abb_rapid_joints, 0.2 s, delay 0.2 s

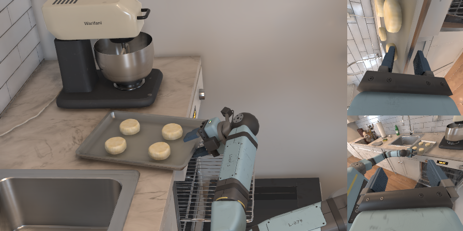R joints 64 26 -15 117 -84 70 1, 487 -138 1222, 18 98 -7, 98 -18 -3, 94. L joints 60 57 -54 116 17 -93 -16, 646 422 930, 74 49 -46, -39 -25 -89, 46. Torso joints 101. Camera -460 1211 1838, 72 -47 -51, -60 -80 -10
T_ROB_R: MoveAbsJ [64.3,25.5,-14.6,117.3,-83.8,69.9,0.7], vmax, fine, tool0;
T_ROB_R: g_MoveTo 94.0;
T_ROB_L: MoveAbsJ [60.2,57.3,-54.5,115.6,17.2,-93.3,-16.1], vmax, fine, tool0;
T_ROB_L: g_MoveTo 46.1;
Set_torso [100.8];

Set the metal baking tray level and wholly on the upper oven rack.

T_ROB_L: MoveAbsJ [57.1,58.1,-58.7,115.6,-3.9,-87.0,-10.1], vmax, fine, tool0;
T_ROB_L: g_MoveTo 41.1;
